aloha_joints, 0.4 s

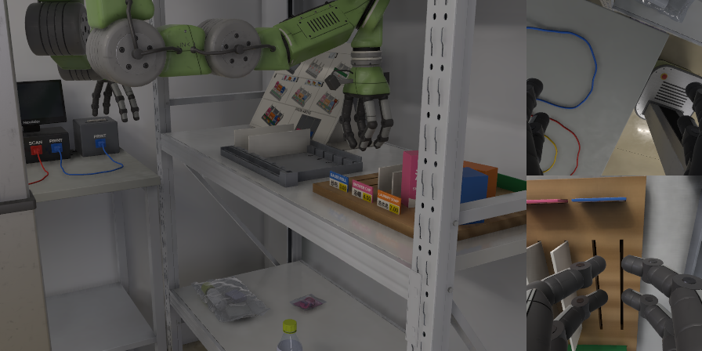R joints -2 1 76 30 49 -136 -37, 561 -185 100, 0 -4 -100, -1 100 -4, 14, tips 18 -15 147, 18 15 146, -18 15 147, -18 -15 146. L joints 65 -33 88 57 58 -145 102, 238 525 81, 0 0 -100, 32 -95 0, 126, tips 18 74 147, 18 -74 147, -18 -74 147, -18 74 147. Torso joints 820. Base. Camera -166 -1137 359, 45 85 -27, 89 -46 -1
[1.127, -0.584, 1.534, 0.994, 1.014, -2.531, 1.775, 1.00, 0.018, 0.074, 0.147, 0.018, -0.074, 0.147, -0.018, -0.074, 0.147, -0.018, 0.074, 0.147, -0.043, 0.026, 1.331, 0.516, 0.861, -2.382, -0.649, 0.11, 0.018, -0.015, 0.147, 0.018, 0.015, 0.146, -0.018, 0.015, 0.147, -0.018, -0.015, 0.146, 0.820, 0.000, 0.000, 0.000]

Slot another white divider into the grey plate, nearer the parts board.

[1.128, -0.583, 1.533, 0.994, 1.014, -2.531, 1.774, 1.00, 0.018, 0.074, 0.147, 0.018, -0.074, 0.147, -0.018, -0.074, 0.147, -0.018, 0.074, 0.147, 0.087, 0.103, 1.241, 0.521, 0.828, -2.351, -0.804, 0.11, 0.018, -0.015, 0.147, 0.018, 0.015, 0.146, -0.018, 0.015, 0.147, -0.018, -0.015, 0.146, 0.820, 0.000, 0.000, 0.000]
